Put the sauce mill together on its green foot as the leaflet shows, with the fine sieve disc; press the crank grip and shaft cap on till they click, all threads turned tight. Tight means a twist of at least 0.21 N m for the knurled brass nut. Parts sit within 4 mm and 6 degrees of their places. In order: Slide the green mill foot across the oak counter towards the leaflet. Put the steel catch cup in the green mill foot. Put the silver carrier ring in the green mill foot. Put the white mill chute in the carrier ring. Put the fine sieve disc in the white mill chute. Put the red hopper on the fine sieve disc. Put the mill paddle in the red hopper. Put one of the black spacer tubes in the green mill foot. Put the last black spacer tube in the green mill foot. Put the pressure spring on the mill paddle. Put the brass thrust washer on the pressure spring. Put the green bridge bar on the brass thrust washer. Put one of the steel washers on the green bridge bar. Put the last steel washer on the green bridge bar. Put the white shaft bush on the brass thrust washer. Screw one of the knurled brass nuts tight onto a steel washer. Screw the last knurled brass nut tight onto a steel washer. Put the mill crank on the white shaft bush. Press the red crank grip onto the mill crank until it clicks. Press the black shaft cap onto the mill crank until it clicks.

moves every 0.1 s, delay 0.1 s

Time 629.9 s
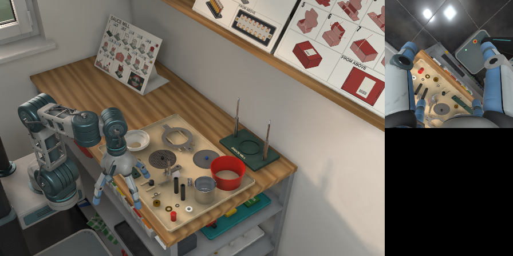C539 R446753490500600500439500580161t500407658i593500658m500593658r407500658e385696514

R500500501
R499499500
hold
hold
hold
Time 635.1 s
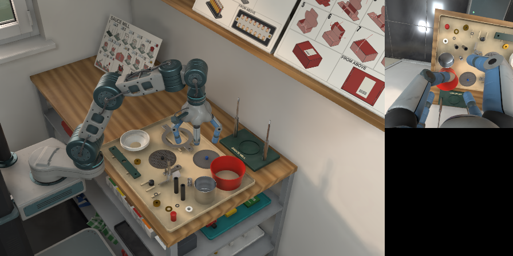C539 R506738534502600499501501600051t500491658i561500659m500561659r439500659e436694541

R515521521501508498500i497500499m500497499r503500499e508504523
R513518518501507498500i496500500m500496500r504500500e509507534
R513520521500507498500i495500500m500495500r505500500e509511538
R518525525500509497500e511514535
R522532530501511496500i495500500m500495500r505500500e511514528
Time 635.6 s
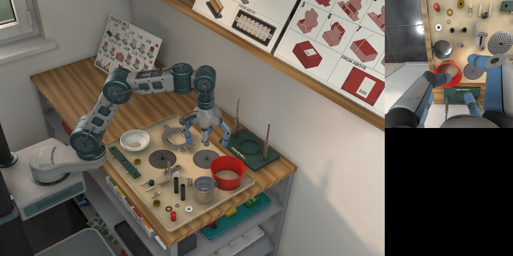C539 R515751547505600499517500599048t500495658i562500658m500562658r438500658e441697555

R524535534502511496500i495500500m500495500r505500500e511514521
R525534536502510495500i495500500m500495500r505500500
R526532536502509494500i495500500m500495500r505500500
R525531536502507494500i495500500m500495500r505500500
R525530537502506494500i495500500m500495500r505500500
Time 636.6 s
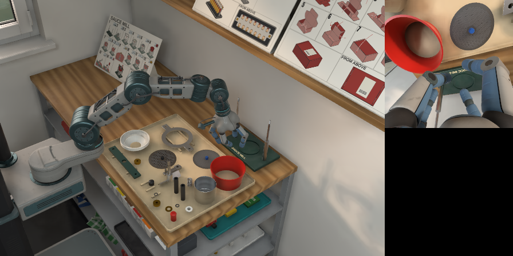C539 R541783584524597504541486590034t500495658i548500658m500548658r452500658e454713574

R522520532503499492500i494500500m500494500r506500500
R521517527503500493500i494500500m500494500r506500500
R519515522502500495500i494500500m500494500r506500500
R518513518502499496500i494500500m500494500r506500500
R516511516502499496500i494500500m500494500r506500500
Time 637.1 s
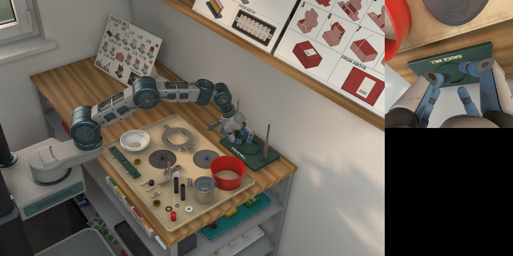C539 R552793600535593509539477589026t500495658i540500658m500540658r460500658e459723581

R515510514i494500500m500494500r506500500
R513509513501500497500i494500500m500494500r506500500
R511508511i494500500m500494500r506500500
R507504506i494500500m500494500r506500500
Ri494500500m500494500r506500500
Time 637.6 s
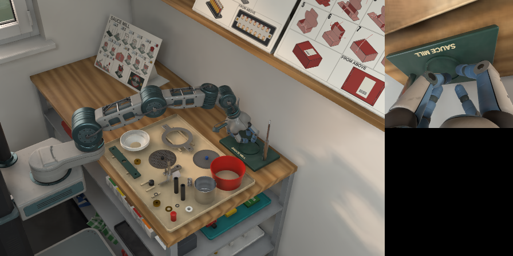C539 R560799607539591511537473589018t500495658i531500658m500531658r469500658e464734582

Ri494500500m500494500r506500500
Ri494500500m500494500r506500500
Ri494500500m500494500r506500500
Ri494500500m500494500r506500500
Ri494500500m500494500r506500500
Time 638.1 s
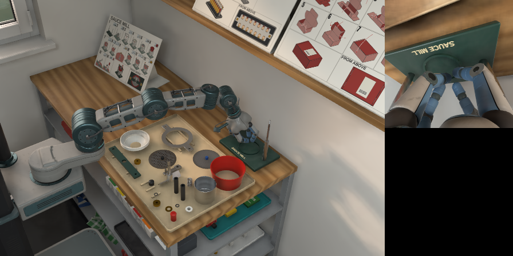C539 R560799608540591511537473589009t500495658i523500658m500523658r477500658e465736582

Ri494500500m500494500r506500500
Ri494500500m500494500r506500500
R502502499501501499500i494500500m500494500r506500500
R506506498502502497500i494500500m500494500r506500500
R507508498502502496500i493500499m500494500r507500499
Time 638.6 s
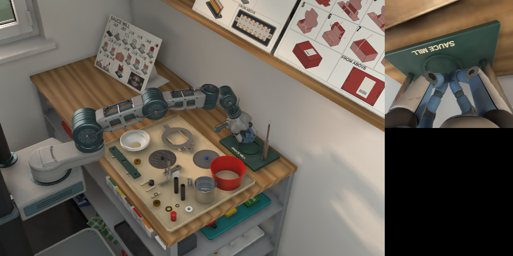C539 R561799607540591511537473589001t500494658i516500658m500514658r484500658e465736582

R506509499501501497500i492500499m500494500r508500499
R502507502i493500498m500496499r507500498
R498504506t500504498i491500495m500493496r509500495
R493502512500499502500i491500495r510500495
R488500518500498503500i490500495
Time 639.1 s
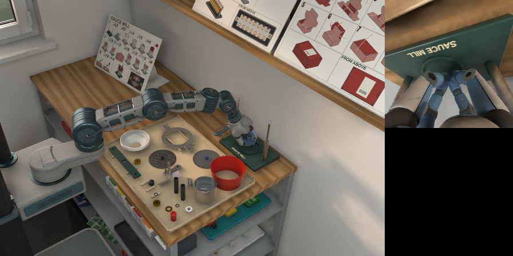C539 R563803608544589512538469587000t500494658i514500660m500510659r486500660e465736583

R484501523499497504500i491500496r509500496
R480501527499496505500t500503498i492500496
R477504532499495505500i493500496
R475503539497494504500r508500496
R470501548495493503500t500503498
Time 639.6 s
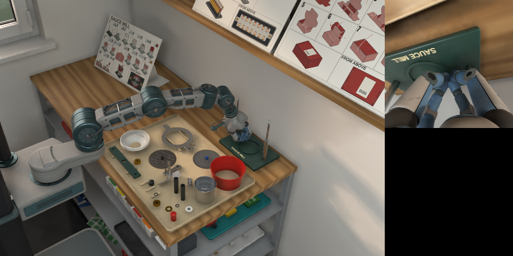C539 R556803615536592515538471588000t500494658i513500659m500510658r487500659e464735585

R471501551495493501500
R473501545495493501500i493500496
R475501539495494501500
R476501535495495501500r507500496
R476501535495495501500t500502498
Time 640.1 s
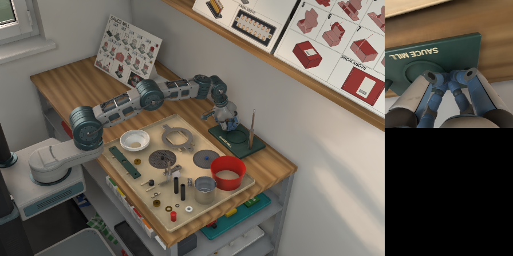C539 R543804635528595517531475592000t500494657i514500659m500510658r487500659e459734595

R474502537495494500500
R473502539495494500500
R472502539495494500500
R472502539496494500500i494500497
R472502539496494499500
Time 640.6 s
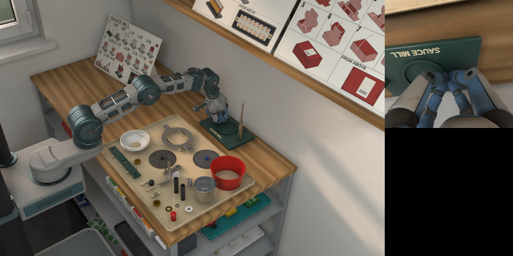C539 R532804649523596517526477594000t500493657i513500658m500509658r487500659e455733603

R472502538496494499500r506500497
R471502539496493498500
R471502539496493498500
R471501538496494498500t500502499
R471502538497494498500i494500497
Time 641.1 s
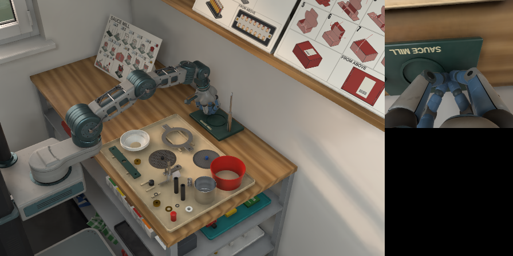C539 R521804665520596519518477596000t500493657i514500658m500509658r486500659e450733611

R471502538497494497500
R471501538497494497500
R470501538498494497500
R470501537498494496500
R470501536498494496500i495500497
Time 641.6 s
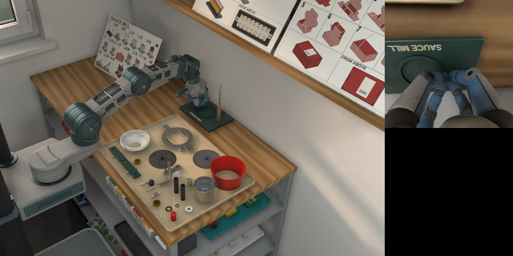C539 R509804681519596522511476596000t500493657i514500658m500509658r486500659e444733619

R471501537499494496500
R471501537499494495500r506500497
R470501536499494495500
R469501536499494495500
R469500536500494495500
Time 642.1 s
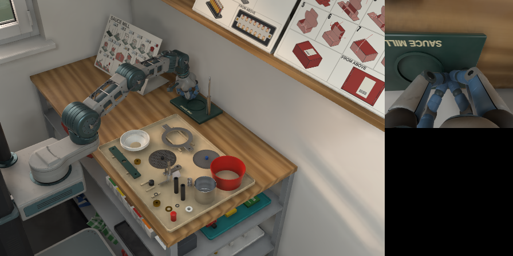C539 R497804697520594527503472596000t500493657i514500658m500509657r486500659e437733626

R472500533500495495500t500501499r505500497
R476500528499496495500
R482500520499497495500
R488500511498498496500
hold
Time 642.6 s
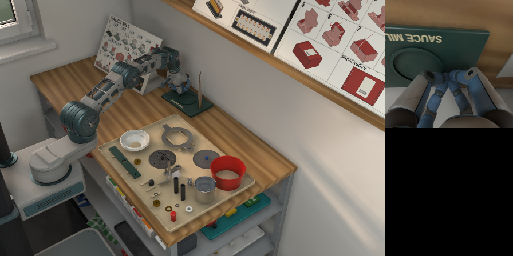C539 R488804709521592532496468595000t500493657i514500658m500509657r486500658e431734631

hold
R497498501496500496500
R500496495495501496500
R505496488494502498500
R509497482495502499500
